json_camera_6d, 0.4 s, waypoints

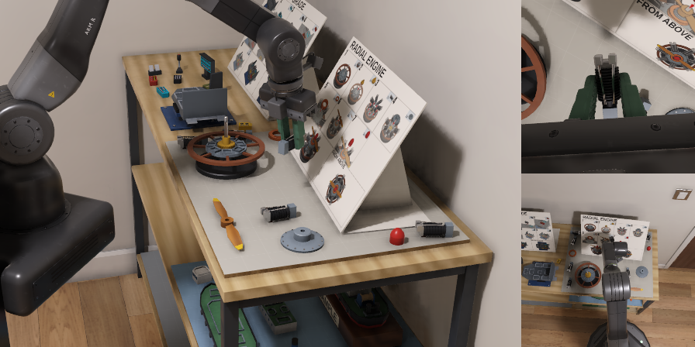R 66 -69 1722, 12 81 58, 77 30 -57, 25. Base. Camera 836, 1 -90 -44
{"arm": {"position": [0.066, -0.069, 1.722], "rotation": [0.633, -0.509, 0.584, 0.765, 0.298, -0.570], "gripper": 0.025}, "base": [0.000, 0.000, 0.000]}

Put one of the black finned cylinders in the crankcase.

{"arm": {"position": [-0.022, -0.113, 1.854], "rotation": [0.428, -0.575, 0.698, 0.901, 0.211, -0.379], "gripper": 0.017}, "base": [0.000, 0.000, 0.000]}
